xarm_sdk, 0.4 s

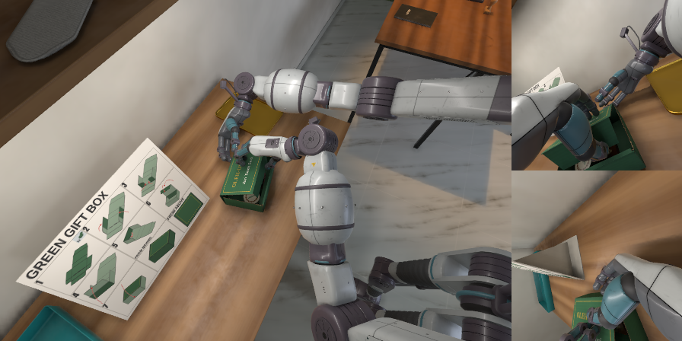R 748 -105 86, -54 84 0, 47 30 -83, 40, tips 22 27 153, 30 88 154, 6 88 154. L 643 -104 101, 27 8 -96, -92 -28 -28, 62, tips 21 -17 153, 30 -99 154, 5 -100 155. Base. Camera 415 285 830, 26 -43 -87, -89 -46 -3
right.set_servo_cartesian([747.6, -105.4, 86.3, -90.2, -34.0, 32.7])
right.set_gripper_position(288)
right.move_thumb(21.5, 27.4, 152.9)
right.move_index(30.1, 88.4, 154.2)
right.move_middle(5.6, 87.8, 154.4)
left.set_servo_cartesian([642.7, -103.7, 100.8, -163.8, 0.0, -73.0])
left.set_gripper_position(442)
left.move_thumb(21.4, -17.1, 153.5)
left.move_index(29.8, -98.5, 154.5)
left.move_middle(5.4, -100.3, 154.5)
base.move(0.0, 0.0, 0.0)

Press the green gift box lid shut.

right.set_servo_cartesian([747.5, -105.5, 86.1, -90.0, -33.9, 32.6])
right.set_gripper_position(284)
right.move_thumb(21.8, 27.5, 152.9)
right.move_index(30.1, 88.5, 154.1)
right.move_middle(5.5, 86.0, 153.9)
left.set_servo_cartesian([640.7, -104.1, 94.3, -171.7, -0.2, -72.9])
left.set_gripper_position(306)
left.move_thumb(21.3, -24.9, 152.6)
left.move_index(29.8, -93.4, 154.5)
left.move_middle(5.8, -95.9, 154.5)
base.move(0.0, 0.1, 0.0)
